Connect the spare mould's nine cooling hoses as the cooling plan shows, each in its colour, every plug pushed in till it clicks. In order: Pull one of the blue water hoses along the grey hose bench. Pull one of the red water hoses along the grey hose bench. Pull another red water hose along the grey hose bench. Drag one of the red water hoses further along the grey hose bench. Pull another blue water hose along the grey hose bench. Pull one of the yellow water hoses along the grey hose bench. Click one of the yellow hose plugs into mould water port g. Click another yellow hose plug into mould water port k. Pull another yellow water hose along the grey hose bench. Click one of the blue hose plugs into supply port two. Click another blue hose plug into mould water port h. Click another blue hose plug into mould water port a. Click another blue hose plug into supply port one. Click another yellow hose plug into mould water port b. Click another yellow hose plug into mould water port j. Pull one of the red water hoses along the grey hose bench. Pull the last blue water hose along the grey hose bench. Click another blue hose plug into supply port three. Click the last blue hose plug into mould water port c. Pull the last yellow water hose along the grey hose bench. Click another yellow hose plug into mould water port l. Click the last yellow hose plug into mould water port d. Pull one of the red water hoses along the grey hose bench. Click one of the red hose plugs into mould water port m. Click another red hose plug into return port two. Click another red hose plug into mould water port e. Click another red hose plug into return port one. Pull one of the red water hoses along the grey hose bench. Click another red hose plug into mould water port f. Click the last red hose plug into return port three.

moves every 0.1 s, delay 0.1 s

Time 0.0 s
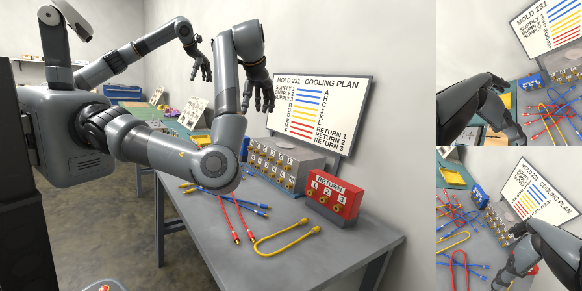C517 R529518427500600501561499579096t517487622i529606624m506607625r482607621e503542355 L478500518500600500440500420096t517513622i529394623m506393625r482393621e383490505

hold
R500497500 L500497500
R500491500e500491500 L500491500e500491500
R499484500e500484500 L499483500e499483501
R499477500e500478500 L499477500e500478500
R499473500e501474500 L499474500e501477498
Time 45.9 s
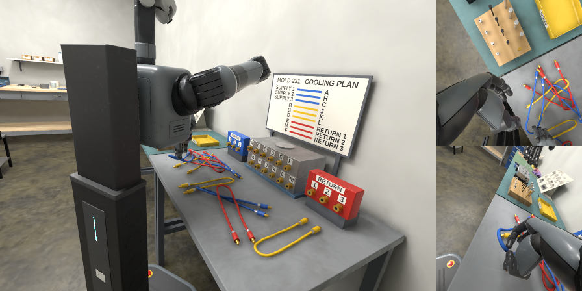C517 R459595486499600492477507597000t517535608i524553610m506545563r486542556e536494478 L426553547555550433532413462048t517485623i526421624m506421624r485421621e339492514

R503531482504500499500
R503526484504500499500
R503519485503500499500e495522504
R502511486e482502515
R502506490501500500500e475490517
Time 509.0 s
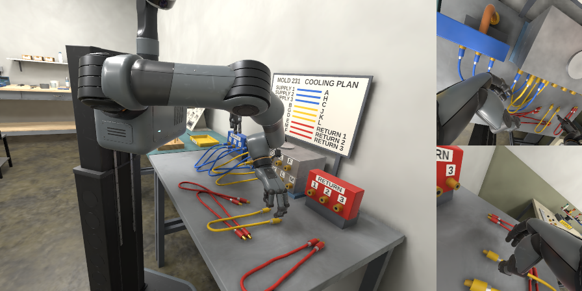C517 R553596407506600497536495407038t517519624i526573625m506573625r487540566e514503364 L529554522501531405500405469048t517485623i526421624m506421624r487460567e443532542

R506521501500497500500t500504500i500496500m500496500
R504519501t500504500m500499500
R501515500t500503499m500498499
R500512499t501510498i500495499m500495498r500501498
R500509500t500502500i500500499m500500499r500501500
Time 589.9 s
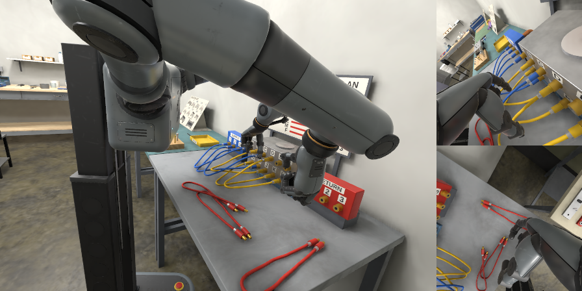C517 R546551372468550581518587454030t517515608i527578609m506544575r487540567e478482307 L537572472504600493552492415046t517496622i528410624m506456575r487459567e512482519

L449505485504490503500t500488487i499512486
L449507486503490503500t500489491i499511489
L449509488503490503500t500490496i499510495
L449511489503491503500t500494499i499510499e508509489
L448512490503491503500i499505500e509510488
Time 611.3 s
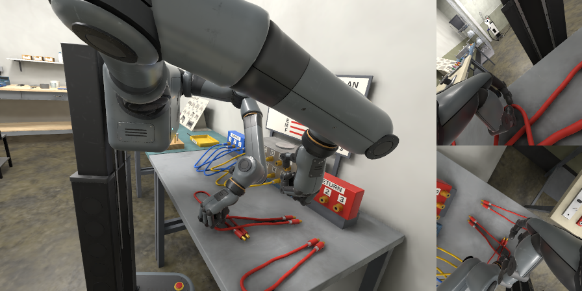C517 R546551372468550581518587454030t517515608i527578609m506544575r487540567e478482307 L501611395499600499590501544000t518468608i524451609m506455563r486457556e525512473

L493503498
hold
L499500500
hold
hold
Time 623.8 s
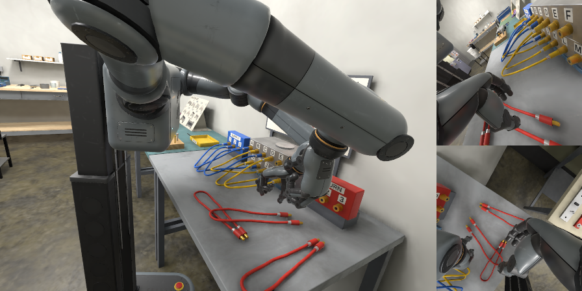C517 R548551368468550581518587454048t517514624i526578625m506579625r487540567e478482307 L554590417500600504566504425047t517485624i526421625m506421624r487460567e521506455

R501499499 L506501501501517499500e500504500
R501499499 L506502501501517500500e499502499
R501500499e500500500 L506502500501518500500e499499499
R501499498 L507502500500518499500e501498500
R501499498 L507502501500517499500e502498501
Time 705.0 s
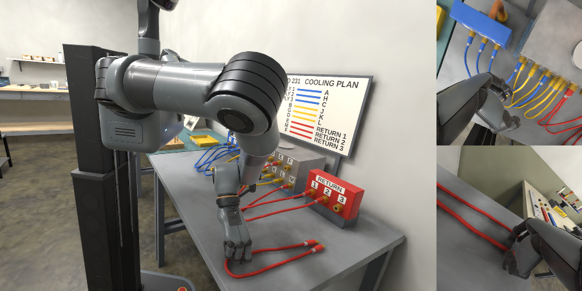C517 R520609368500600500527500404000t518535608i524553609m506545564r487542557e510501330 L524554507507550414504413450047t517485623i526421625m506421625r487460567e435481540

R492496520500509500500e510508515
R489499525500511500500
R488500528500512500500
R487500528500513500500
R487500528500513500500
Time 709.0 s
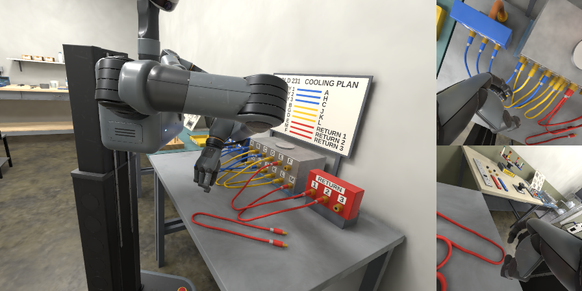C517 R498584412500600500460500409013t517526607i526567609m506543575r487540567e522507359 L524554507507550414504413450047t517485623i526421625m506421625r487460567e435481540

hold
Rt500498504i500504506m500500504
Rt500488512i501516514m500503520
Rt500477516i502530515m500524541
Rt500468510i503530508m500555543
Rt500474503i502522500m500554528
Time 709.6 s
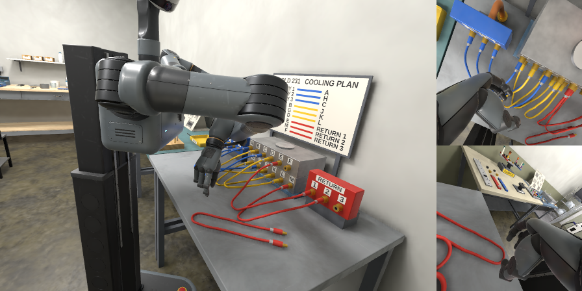C517 R498584412500600500460500409047t517509622i528591625m506554607r487540567e522507359 L524554507507550414504413450047t517485623i526421625m506421625r487460567e435481540

Rm500537509
Rt500493499m500518500
hold
hold
hold
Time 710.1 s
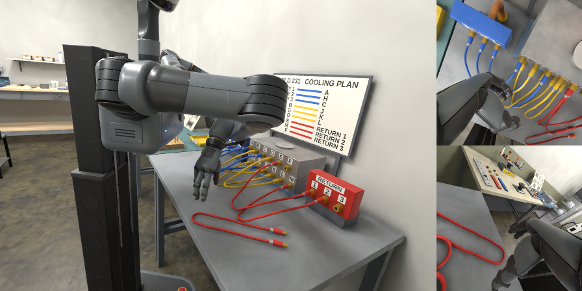C517 R498584412500600500460500409096t517488622i529606623m506606625r487540567e522507359 L524554507507550414504413450047t517485623i526421625m506421625r487460567e435481540

hold
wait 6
R501497498t500511502i499490502m500495500 L501502493502501500500
R502494495t500516502i499485502m500490500 L503505483505502500500
R504490491t500516501i499485501m500488500e498486493 L507509469508502500500
R506486487501499500500t500511500i499489500m500488500e497475489 L509512458511503501500
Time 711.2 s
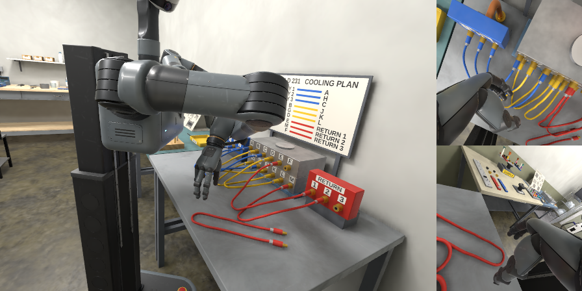C517 R499582410500600500460500408076t517502624i528592625m506598625r487540567e521503357 L525556500505556417503417444047t517485623i526421625m506421625r487460567e440480542

R509485484502499500500t500510500i499490500m500488500e494477483 L511513451512504501500e547502512
R510486483503498500500i499490500m500488500 L512512448512504500500e558510509
R511487482504497499500t500507500i500496500m500489500 L513510448511504500500
R511487481504497498500i500496500m500495500 L513509448511504500500
R511488479505496498500m500496500 L512508447511504500500
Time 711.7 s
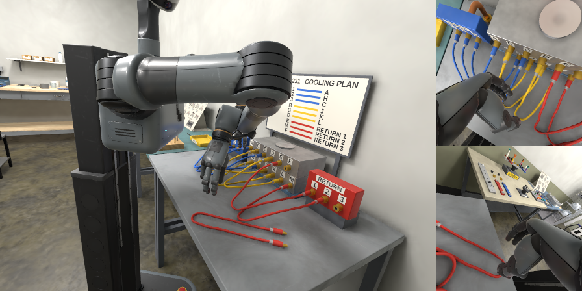C517 R505574401501600506464506407051t517513624i527581625m506581625r487540567e517494344 L533563473497572431499431428047t517485623i526421625m506421625r487460567e474485547

R512489478507495498500 L512507447510503499500
R513490477508494498500t501509499i500494499m500494499r500500498 L512506446510503499500e574513466
R513490476509494498500t500501500i500500499m500499500r500501500 L511506446510504499500e569510456
R512491475510494498500t500499500i500501500r500500501 L510507446510504499500e562509447
R512491473511493497500r500500501 L510507446510503498500
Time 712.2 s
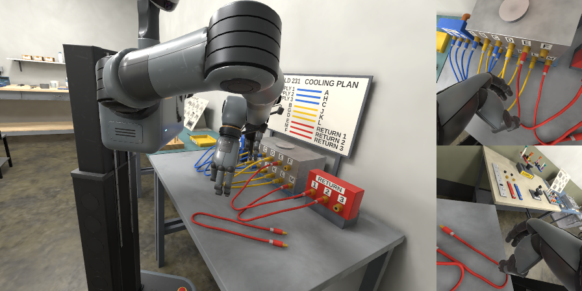C517 R513568389503597523475523406045t517517624i526578624m506578625r487541566e503487323 L541568445493584447494447416047t517485623i526421625m506421625r487460567e514492528

R512490472513492497500 L510507446510504498500
R512490471514491497500 L508508447510504498500
R511491470515490497500 L507510449510504497500
R510491469515490498500 L506511451510504497500
R509490470516490498500 L505512456510504497500
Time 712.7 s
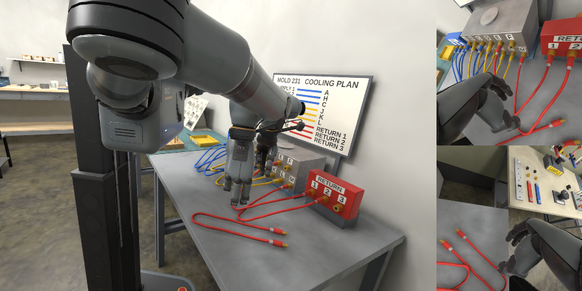C517 R520563374500587549492549413047t517515624i526579625m506579625r487540567e474486304 L548573417493594466486465407047t517485623i526421625m506421625r487460567e534496492

R509490471516490498500 L504514462510503497500
R508490472516490498500 L503516466510503496500
R507490472516490499500 L502519470510504496500
R506490471516490499500 L501522475510504496500
R506490471516490500500 L501524479510504496500
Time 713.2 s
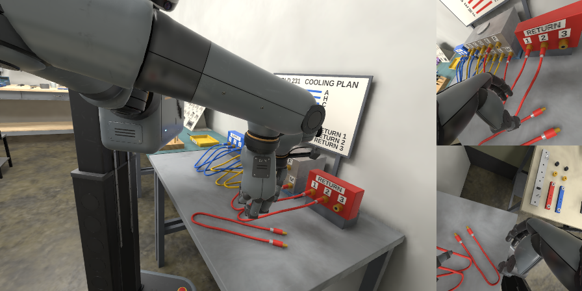C517 R525557359489569572508573432047t517515624i526579625m506579625r487540567e451485300 L550583400496599487478486403047t517485623i526421625m506421625r487460567e534502462

R506489472516490501500 L500527483511504496500
R507489474514491501500 L500529488511504496500
R506491480510493501500 L500524492508503496500
R504494487507495500500 L500516496505502497500
R502497495 L500508499
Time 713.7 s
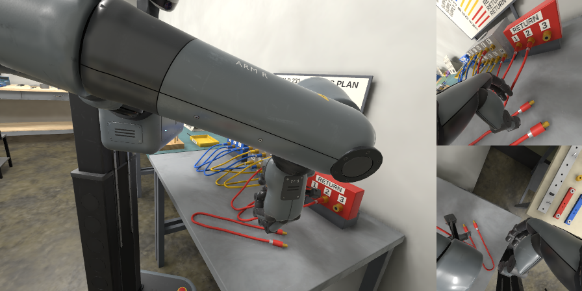C517 R528551347476550583514586452047t517515624i526579625m506579625r487540567e450486300 L551596394501600504472504404047t517485623i526421625m506421625r487460567e527511444

L500502501501501499500
hold
hold
L502504501t500496500i500503500m500503500
L504510502t500494500i500505500m500505500
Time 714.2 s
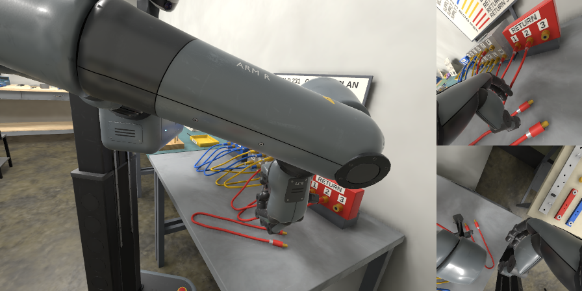C517 R528551347476550583515587452047t517515624i526579625m506579625r487540567e450486300 L551597394502600505471506404046t517484623i526422625m506422625r487460567e527512444

L506516504m500505500
L506519505t500496500i500505500m500505500
L504518503t500497500i500505500m500505500
L501515501t500497500
L500513500t500497500i500501500
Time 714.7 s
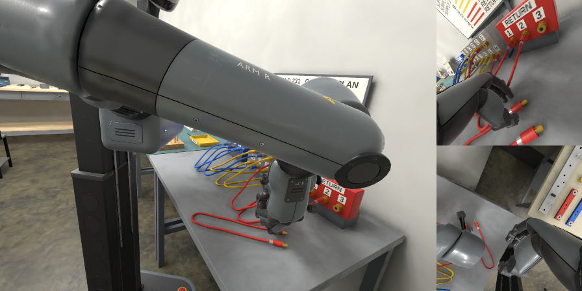C517 R528551347476550583515587452047t517515624i526579625m506579625r487540567e450486300 L554606396502600506471506404032t517478623i526430625m506429625r487460567e525518443

L500510500t501488498i500505499m500506498r500500497
L499506500t500499500i500501500m500501500r500500499
Lt501493499i500504500m500504499r500500499
L500505502500500501500t499504501i500498501m500498501r500500502
hold
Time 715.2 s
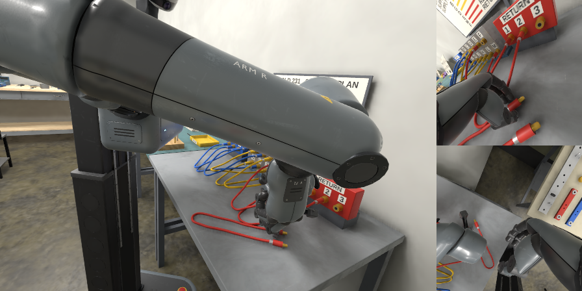C517 R528551347476550583515587452047t517515624i526579625m506579625r487540567e450486300 L553608395502600504471505404024t517473623i525433625m506432624r487460566e525519442

R502500501 L501504502t499501501i500502500m500502501
Lt499498501i499506500m500505500e499506501
L500505501t500497501m500505500
R500500499 Lt500496501i499506500m500506500
Lt500495500i499506500m500506500
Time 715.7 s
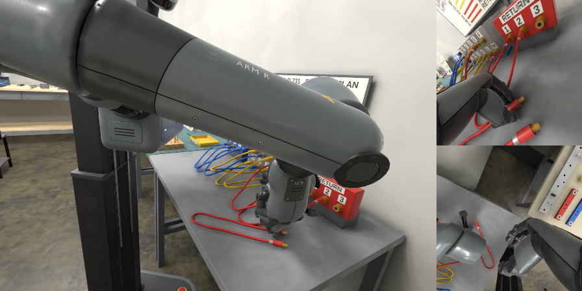C517 R528551347476550583515587452047t517515624i526579625m506579625r487540567e450486300 L554608395501600504471504404019t517472624i525437625m506436625r487460567e525519443

Lt500494500i499506500m500506500
Lt500493499i499506499m500506499
L500506502t500498499i500501499m500506499
Lm500505500
Lt500495499i500503499m500500499
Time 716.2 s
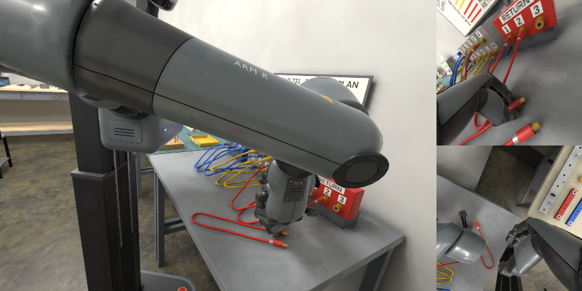C517 R528551347476550583515587452047t517515624i526579625m506579625r487540567e450486300 L554608395501600504471504404013t517472624i525441625m506444625r487460567e525519443

Lt501483496i499509498m500505497r500500498
Lt503470490i499515495m500511494r500500497
Lt504462484i498519492m500515492
Lr500500497
Lr500500497
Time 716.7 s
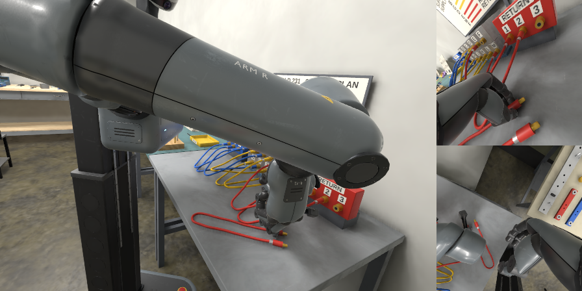C517 R528551347476550583515587452047t517515624i526579625m506579625r487540567e450486300 L554608395501600504471504404009t517469624i524442625m506445624r487460564e525519443

Lr500500497
L500504503t505463484i498519492m500515492r500500497
L500500503500500498500
L499493502499500495500i498520492r500499497
L499481502498500492500
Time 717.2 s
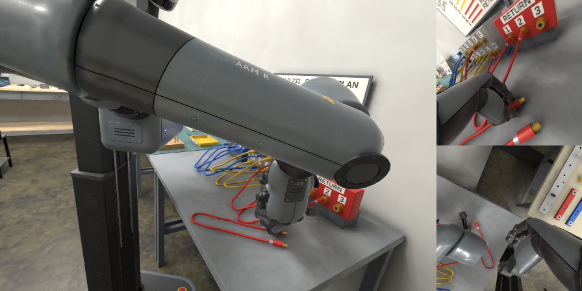C517 R528551347476550583515587452047t517515624i526579625m506579625r487540567e450486300 L554607396505600503471505404009t517468624i524442625m506444624r487459559e526518444

L498473501497500490500e509481511
L498476501497500491500t505463483i498521491m500517491r500499498
L499484500498500495500
L500493500500500498500
hold
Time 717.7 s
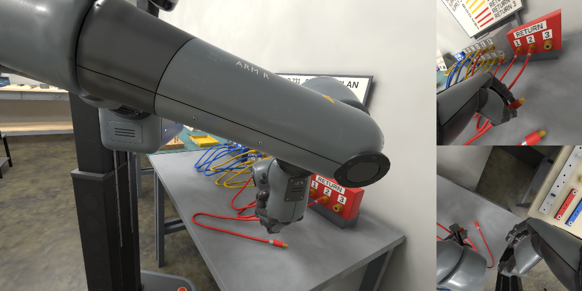C517 R528550347476550583515587452047t517515624i526579625m506579625r487540567e450486300 L553596396518598500472505404009t516468624i524442626m506444625r487458556e529511448

hold
L500499501500500500500
hold
hold
R502503503498501500500 L500495500499500498500
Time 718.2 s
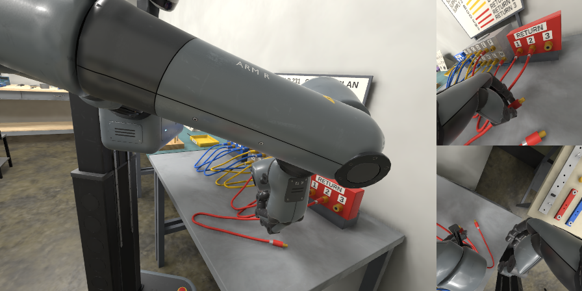C517 R528551347476550583515587452047t517515624i526579625m506579625r487540567e450486300 L553596396518598500472505404009t516468624i524442626m506444625r487458556e529510448

R503507505495502500500 L499489501498500496500
R505512510491504499500 L498480504497499493500
R508516514488506498500 L497473509495498490500
R509519516486507497500 L497469514492497489500
R510520517484508497500 L497470520490495490500
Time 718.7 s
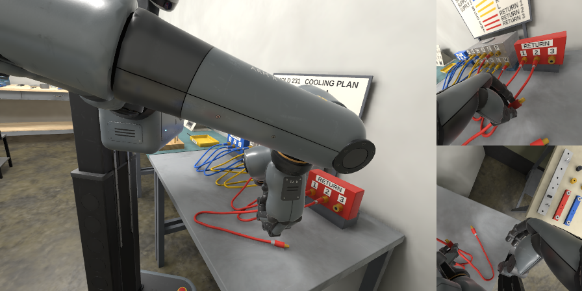C517 R532558352485565575512576437047t517515624i526579625m506579625r487540567e455487300 L553584399533594493475501403009t516468624i524442626m506444625r487458556e532501454

R511521518484508498500 L496474527489493493500
R512522518484508499500 L495479531488491495500
R512521517485508499500 L495484533487490496500
R511520518485507500500e539503508 L495489534486489498500
R510519519486507500500e543503513 L494493533487489501500
